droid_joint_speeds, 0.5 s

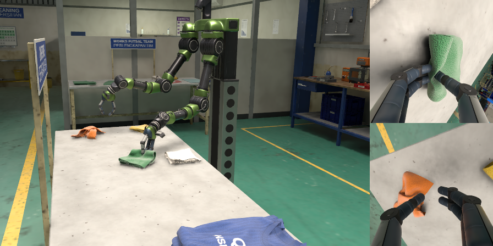R joints -19 34 71 -23 -62 -147, 733 -39 936, 14 0 -99, -97 17 -14, 26, tips 0 -22 145, 12 21 147, -12 21 147. L joints 30 13 76 -47 -20 -131, 612 584 840, 41 40 -82, 58 58 57, 2, tips 0 12 144, 12 -7 145, -12 -6 145. Torso joints 646. Base. Camera 999 2356 1441, -32 -92 -23, -95 32 1

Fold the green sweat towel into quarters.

[0.00, 0.00, 0.00, 0.00, 0.00, 0.00, 0.80, 0.000, 0.000, 0.000, 0.000, 0.000, 0.000, 0.000, 0.000, 0.000, -0.02, -0.06, 0.02, -0.19, 0.03, 0.20, 1.00, 0.000, 0.000, 0.000, 0.000, 0.000, 0.000, 0.000, 0.000, 0.000, 0.000, 0.000, 0.000, 0.000]
